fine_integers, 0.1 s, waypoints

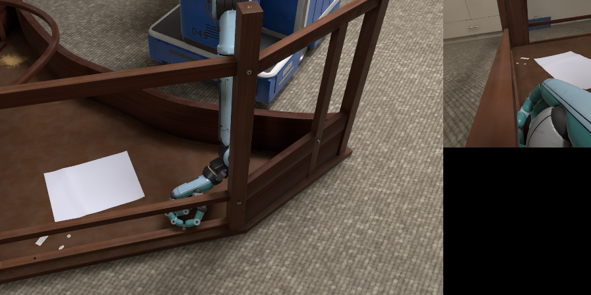R 972 313 49, 60 26 -76, 40 -92 0, 0, tips 20 43 128, 22 65 129, 8 54 75, -12 50 67, -26 49 61. Camera 1666 824 1287, -60 -34 -72, -51 86 2
97230,31264,4950,-27578,-5808,-10233,0,1994,4306,12832,2212,6519,12938,790,5352,7485,-1212,5029,6685,-2600,4949,6098

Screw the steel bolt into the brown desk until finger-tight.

97420,31328,4950,-24502,-11381,-9116,247,2020,3962,12861,2160,6832,12946,788,5312,7509,-1190,4965,6712,-2519,4860,6181
